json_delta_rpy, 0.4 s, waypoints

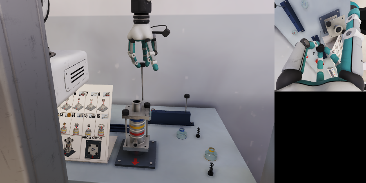R 469 -215 352, 1 -1 -100, -25 97 -1, 20, tips 0 -17 146, 100 -32 140, 11 15 146, -10 15 147, -89 -29 145. Base. Camera -326 -287 520, 94 11 -34, 11 -99 -1

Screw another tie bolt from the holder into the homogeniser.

{"arm": {"position": {"x": -49.5, "y": 43.2, "z": 20.6}, "rotation": {"roll": 0.5, "pitch": 0.6, "yaw": 29.5}, "grip": 0.03, "thumb": {"thumb_x": 0.0, "thumb_y": 13.0, "thumb_z": -7.0}, "index": {"index_x": -0.2, "index_y": 0.1, "index_z": 0.4}, "middle": {"middle_x": -7.9, "middle_y": -10.0, "middle_z": -7.0}, "ring": {"ring_x": 7.8, "ring_y": -11.1, "ring_z": -7.0}, "little": {"little_x": -0.1, "little_y": -0.1, "little_z": -0.1}}}
